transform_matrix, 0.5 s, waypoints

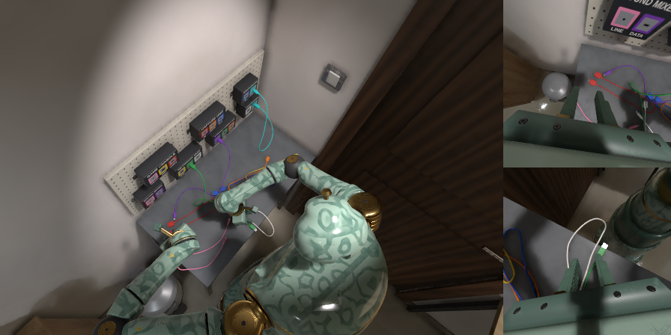R 329 -55 866, -31 -39 -87, -79 61 0, 29. L 426 257 991, 49 8 -87, 17 -99 1, 30. Base. Camera 103 288 2103, 29 -36 -89, -63 -77 11
right matrix: -0.530 -0.791 -0.307 0.329 -0.685 0.612 -0.395 -0.055 0.500 0.001 -0.866 0.866; gripper: 0.029
left matrix: 0.857 0.170 0.486 0.426 0.151 -0.985 0.077 0.257 0.492 0.007 -0.870 0.991; gripper: 0.030
base: 0.000 0.000 0.000

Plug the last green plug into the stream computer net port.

right matrix: -0.603 -0.716 -0.351 0.327 -0.621 0.698 -0.358 -0.055 0.501 0.002 -0.865 0.893; gripper: 0.022
left matrix: 0.857 0.170 0.487 0.426 0.151 -0.985 0.078 0.257 0.493 0.006 -0.870 0.992
